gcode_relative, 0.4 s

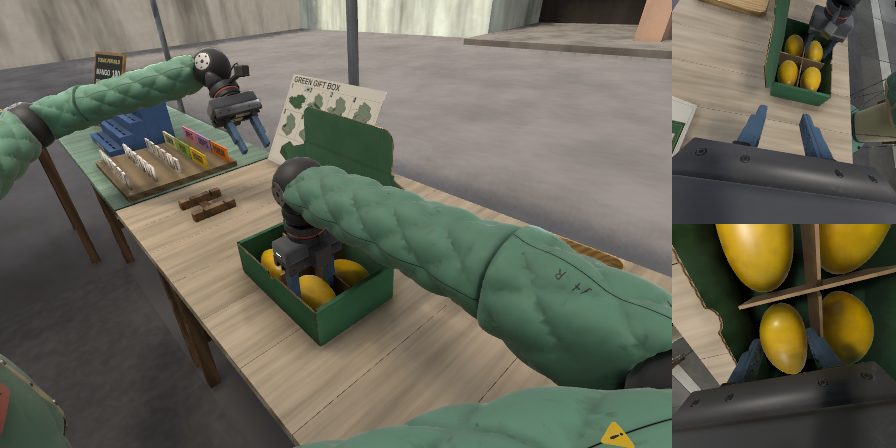R 585 -46 49, 0 0 -100, 100 -2 0, 61. L 681 270 217, 0 -70 -71, -100 1 0, 46. Base. Camera 298 -484 513, 53 66 -53, 76 -65 -5

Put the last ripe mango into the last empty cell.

T1 G91 G1 X1.7 Y0.0 Z0.1 A0.0 B0.0 C0.0 S75.9
